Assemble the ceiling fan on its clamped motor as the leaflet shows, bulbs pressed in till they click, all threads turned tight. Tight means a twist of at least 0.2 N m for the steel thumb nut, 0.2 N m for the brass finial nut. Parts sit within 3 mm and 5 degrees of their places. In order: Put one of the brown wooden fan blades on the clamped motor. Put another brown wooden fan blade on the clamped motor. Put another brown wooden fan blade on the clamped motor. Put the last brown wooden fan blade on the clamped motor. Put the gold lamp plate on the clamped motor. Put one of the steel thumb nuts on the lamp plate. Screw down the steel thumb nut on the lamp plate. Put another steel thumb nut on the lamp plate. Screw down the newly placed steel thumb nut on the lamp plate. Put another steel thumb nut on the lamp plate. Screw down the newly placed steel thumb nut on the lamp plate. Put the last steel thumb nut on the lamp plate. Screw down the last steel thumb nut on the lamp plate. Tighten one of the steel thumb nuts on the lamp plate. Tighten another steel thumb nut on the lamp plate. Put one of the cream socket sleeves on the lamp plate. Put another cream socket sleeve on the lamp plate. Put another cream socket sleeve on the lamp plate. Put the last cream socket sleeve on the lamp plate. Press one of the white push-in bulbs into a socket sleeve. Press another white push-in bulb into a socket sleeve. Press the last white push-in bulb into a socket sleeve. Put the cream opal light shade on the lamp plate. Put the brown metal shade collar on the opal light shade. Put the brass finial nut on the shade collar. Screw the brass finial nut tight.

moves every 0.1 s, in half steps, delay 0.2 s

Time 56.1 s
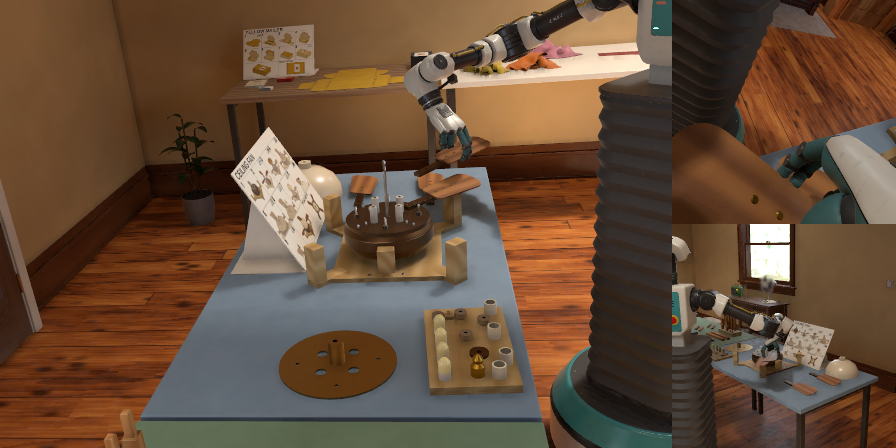C522 R568646721506599513552508415070t515504624i524589625m506588625r490543556l478542551e619584770

R478478369503556506500
R480484368503554508500
R480488368503554508500
R481490366503554508500
R480492368504554507500
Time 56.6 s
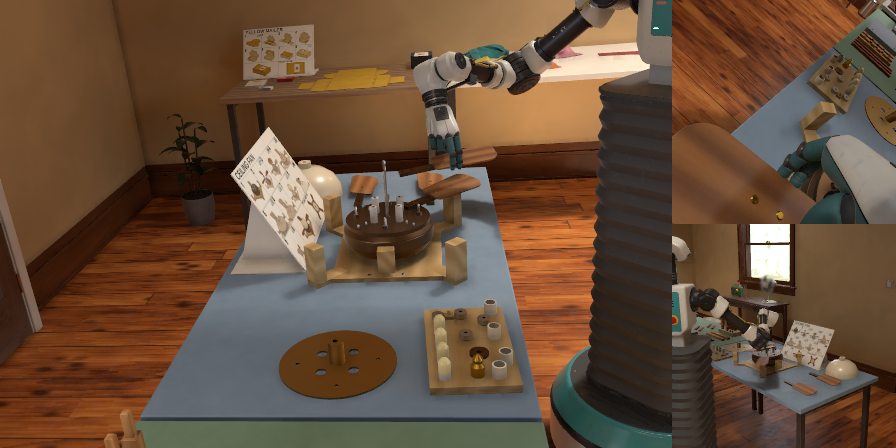C522 R562641687507599512504512401070t515504624i524589625m506588625r490543556l478542551e620602752

R478494369503552506500
R478496369503552506500
R478500369502552507500
R478504369502552507500
R480510373502550507500
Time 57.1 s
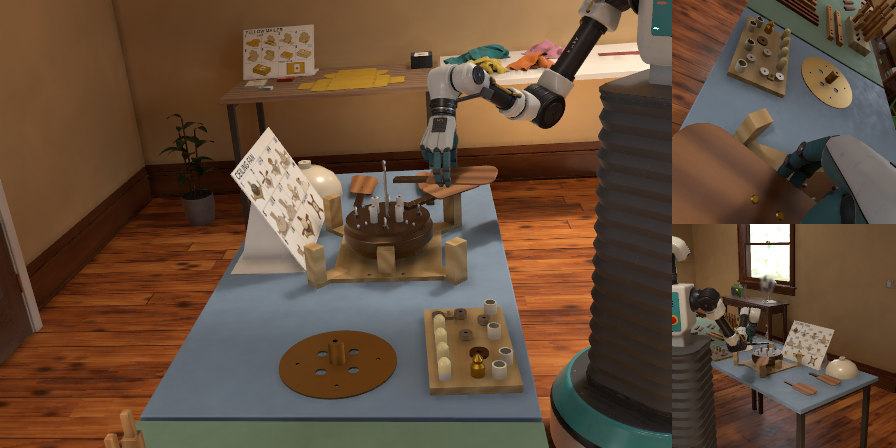C522 R555640653509599510457513411070t515504624i524589625m506588625r490543556l478542551e624617709

R480518379502548507500
R485540403502538507500
R491558434503526506500
R496566469502514504500
R501556490
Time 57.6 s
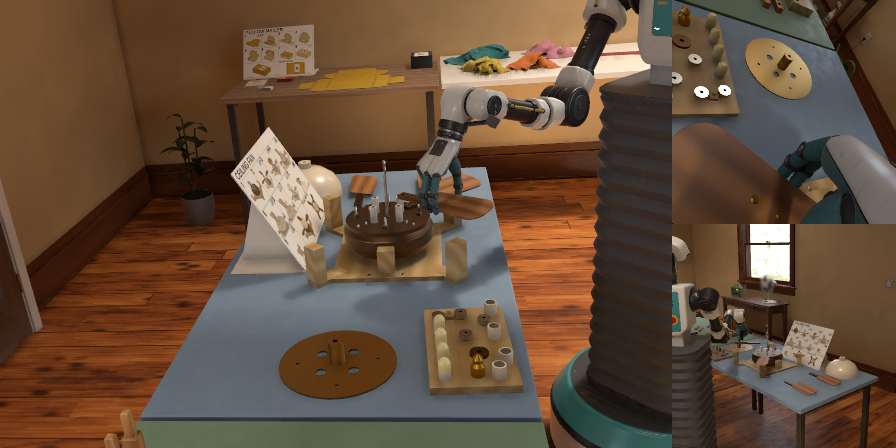C522 R550647624509599507425512435070t515504624i524589625m506588625r490543556l478542551e630610677

R503536503
hold
hold
hold
hold
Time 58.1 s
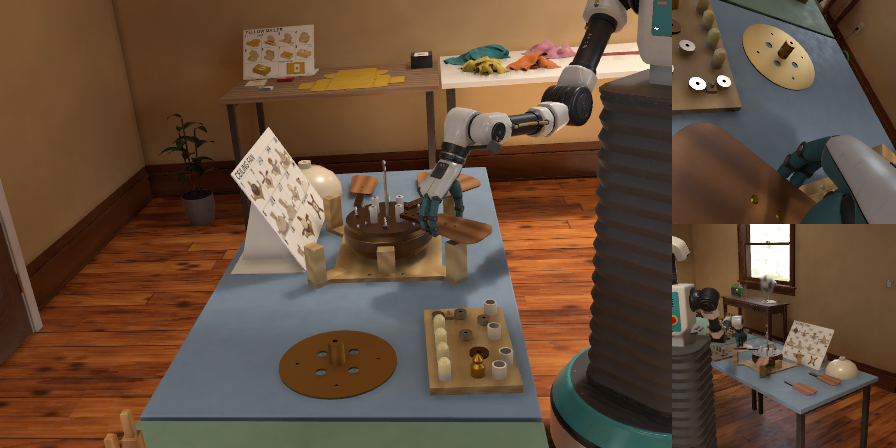C522 R549657621508599507422511438070t515504624i524589625m506588625r490543556l478542551e631609675

hold
R503498500
R503500500503502500500
R503502500
R503502500503502500500
R503504500
R501504499
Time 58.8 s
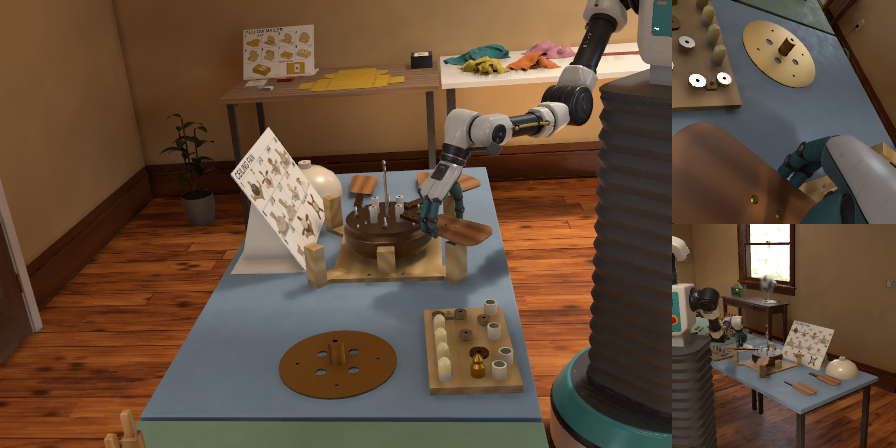C522 R549658621508599509422512439070t515504624i524589625m506588625r490543556l478542551e631609675

R503506500
R503506500
R503506500
R503506500
hold
